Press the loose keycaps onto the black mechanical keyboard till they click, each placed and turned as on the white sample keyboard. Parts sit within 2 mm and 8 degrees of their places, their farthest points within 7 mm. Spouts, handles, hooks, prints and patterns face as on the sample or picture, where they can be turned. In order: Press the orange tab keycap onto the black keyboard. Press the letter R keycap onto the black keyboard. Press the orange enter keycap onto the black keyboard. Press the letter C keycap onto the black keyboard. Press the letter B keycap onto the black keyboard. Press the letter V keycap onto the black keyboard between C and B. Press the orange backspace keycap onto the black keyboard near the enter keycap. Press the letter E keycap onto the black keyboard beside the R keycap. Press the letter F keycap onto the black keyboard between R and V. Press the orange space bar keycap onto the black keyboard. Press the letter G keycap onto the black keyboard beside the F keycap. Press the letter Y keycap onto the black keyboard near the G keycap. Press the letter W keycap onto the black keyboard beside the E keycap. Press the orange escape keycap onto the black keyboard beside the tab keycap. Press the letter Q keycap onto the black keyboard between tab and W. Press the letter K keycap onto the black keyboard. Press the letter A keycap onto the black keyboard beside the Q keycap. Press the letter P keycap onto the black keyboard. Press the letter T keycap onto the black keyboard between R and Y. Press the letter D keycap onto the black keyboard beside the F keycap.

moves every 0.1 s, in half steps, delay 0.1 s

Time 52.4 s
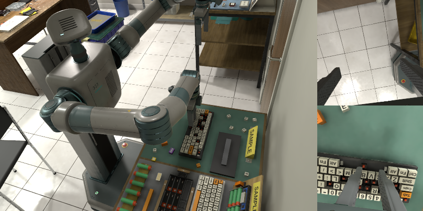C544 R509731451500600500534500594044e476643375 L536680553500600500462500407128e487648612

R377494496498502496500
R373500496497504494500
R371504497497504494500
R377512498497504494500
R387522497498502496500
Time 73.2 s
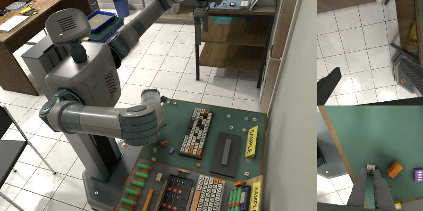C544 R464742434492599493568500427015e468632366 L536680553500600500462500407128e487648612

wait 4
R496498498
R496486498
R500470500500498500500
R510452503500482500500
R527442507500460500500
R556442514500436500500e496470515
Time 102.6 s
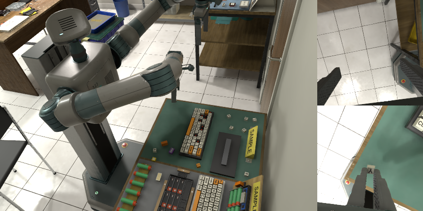C544 R490735494490599500501500400014e482635417 L536680553500600500462500407128e487648612

R542470425500400500500
R547482414500398500500
R552490408500398500500
R554494405500398498500
R556498405500398498500
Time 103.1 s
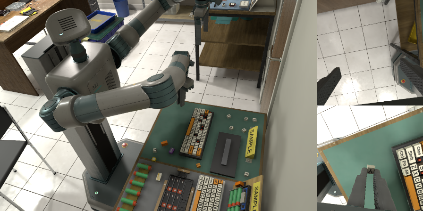C544 R500730478492599493571501430014e482637405 L536680553500600500462500407128e487648612

R554498405500398498500e493516434
R554498407498398500500e489510435
R554498409498398500500
R552500412498398500500
R549500418500398498500
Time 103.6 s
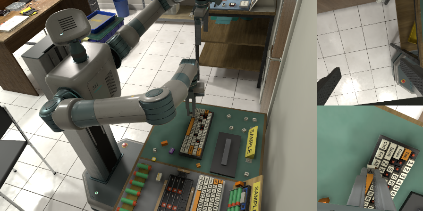C544 R512730458499599490600500495014e480640391 L536680553500600500462500407128e487648612

R544502427500398498500
R539502437500398498500
R534506446500398500500
R527510457498398500500
R520514466498400498500e490520467
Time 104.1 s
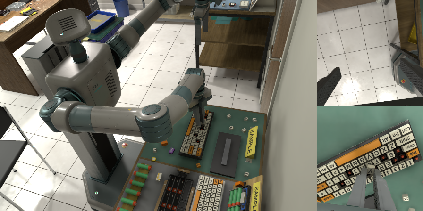C544 R521731444506600493577500564014e477644377 L536680553500600500462500407128e487648612

R512516479498414498500e493518477
R503516490500432498500e496516484
R500510498500460500500
R498504498500480500500
hold
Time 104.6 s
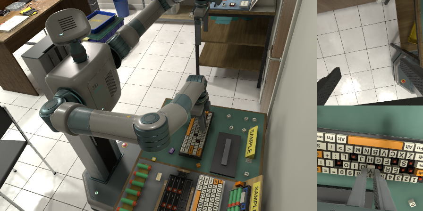C544 R523734441510599496536500593014e475648371 L536680553500600500462500407128e487648612

R498498500
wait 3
R496506500
R496512500
R496512500
R498506500500500500508
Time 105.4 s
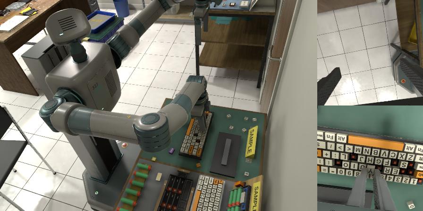C544 R523735441510599496535500594014e475649371 L536680553500600500462500407128e487648612

hold
hold
hold
R496496498502500502500
R490492501505500509500
R484488504508500519500
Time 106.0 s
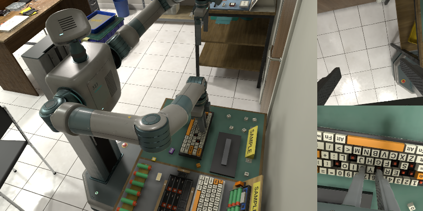C544 R523736441509599496535500594022e475649372 L536680553500600500462500407128e487648612

R484486504508500517500
R490490501503500512486
hold
R496500500
R498502500
